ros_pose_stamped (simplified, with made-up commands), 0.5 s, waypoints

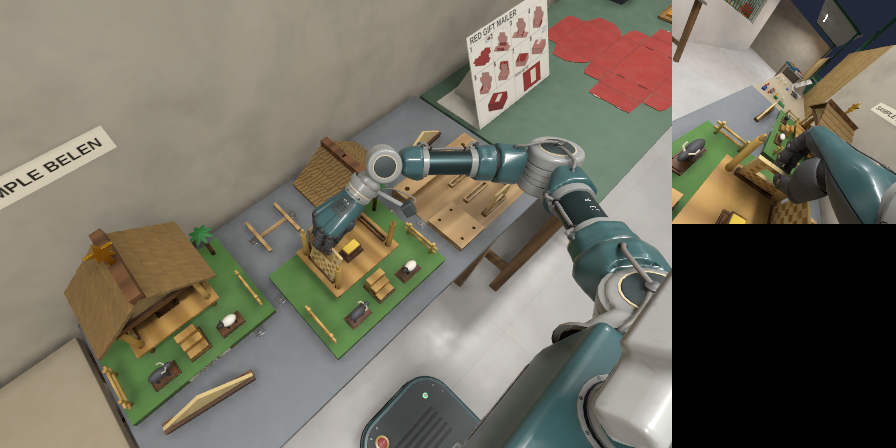R 514 -27 170, 8 27 -96, -2 96 27, 1, tips 15 37 124, 24 53 125, 6 53 125, -10 40 61, -20 39 54. Base. Camera 213 198 897, 39 -33 -86, -67 -74 -2
pose: {position: {x: 0.5136, y: -0.0270, z: 0.1703}, orientation: {x: -0.004, y: 0.990, z: 0.137, w: 0.043}}
gripper: {position: 0.0011}
thumb: {thumb_x: 0.0148, thumb_y: 0.0370, thumb_z: 0.1240}
index: {index_x: 0.0238, index_y: 0.0532, index_z: 0.1251}
middle: {middle_x: 0.0056, middle_y: 0.0530, middle_z: 0.1254}
ring: {ring_x: -0.0095, ring_y: 0.0398, ring_z: 0.0607}
little: {little_x: -0.0203, little_y: 0.0386, little_z: 0.0543}
base: {forward: 0.0000, left: 0.0000, turn_left: 0.000}

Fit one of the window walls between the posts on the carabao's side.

pose: {position: {x: 0.5193, y: -0.0185, z: 0.1675}, orientation: {x: 0.000, y: 0.995, z: 0.096, w: 0.007}}
gripper: {position: 0.0000}
thumb: {thumb_x: 0.0172, thumb_y: 0.0517, thumb_z: 0.1185}
index: {index_x: 0.0215, index_y: 0.0456, index_z: 0.1224}
middle: {middle_x: 0.0052, middle_y: 0.0452, middle_z: 0.1214}
ring: {ring_x: -0.0098, ring_y: 0.0401, ring_z: 0.0605}
little: {little_x: -0.0196, little_y: 0.0384, little_z: 0.0542}
base: {forward: -0.0001, left: 0.0001, turn_left: 0.000}
